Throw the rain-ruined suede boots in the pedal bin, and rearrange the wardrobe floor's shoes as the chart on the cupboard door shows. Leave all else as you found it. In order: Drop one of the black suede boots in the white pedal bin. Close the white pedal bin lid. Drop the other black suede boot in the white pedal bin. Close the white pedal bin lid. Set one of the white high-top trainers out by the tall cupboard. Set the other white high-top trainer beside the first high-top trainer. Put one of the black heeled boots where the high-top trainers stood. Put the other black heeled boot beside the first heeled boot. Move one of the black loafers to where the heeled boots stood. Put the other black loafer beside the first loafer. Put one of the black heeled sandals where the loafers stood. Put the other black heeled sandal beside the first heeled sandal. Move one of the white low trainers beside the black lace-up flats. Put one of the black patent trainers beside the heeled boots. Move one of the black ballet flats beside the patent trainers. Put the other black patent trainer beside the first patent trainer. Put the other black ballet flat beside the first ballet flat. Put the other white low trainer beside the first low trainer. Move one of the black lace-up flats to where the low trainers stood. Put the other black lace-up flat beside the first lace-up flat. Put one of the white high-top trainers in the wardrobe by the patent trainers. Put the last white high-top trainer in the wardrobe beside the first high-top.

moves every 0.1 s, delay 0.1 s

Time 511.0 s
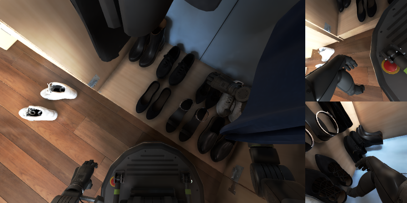C577 R591678317532587539416507555074t515502625i521592626m504592625r488592622l472593608e591612214 L429674198488594467499467406063t515492624i521414625m504414625r487414622l473412610e428568134 E500546

R497516504t500503500i500497500m500495500r500496500l500495501
R496515504t500503500i500497500m500496500r500496500
R496516503t500503500r500496500
R497516503t500503500
R497516503i500500499m500499500
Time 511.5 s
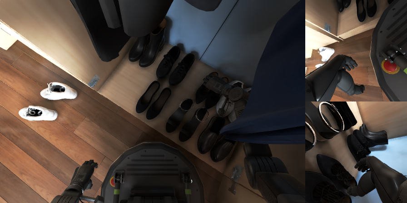C577 R590687319533586539416508554063t515507625i521584626m504584625r488586622l473587609e588612219 L429674198488594467499467406063t515492624i521414625m504414625r487414622l473412610e428568134 E500546

R498510502t500511499i500495499m500496499
Rt500501500i500500499m500499500
Rt500499500i500501500m500501500
hold
Rt500497500i500502501m500502500r500501500l500501500
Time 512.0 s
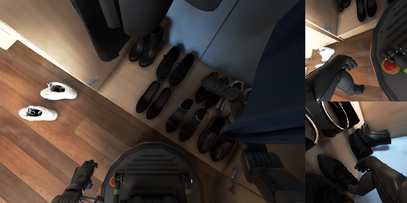C577 R589692320533586539416507554056t515511625i521583625m504583625r488585622l473587609e586613222 L429674198488594467499467406063t515492624i521414625m504414625r487414622l473412610e428568134 E500546

R499500500t500493500i500507500m500507500r500506500l500506499
R499502501
R498504502
R498505503
R499509503
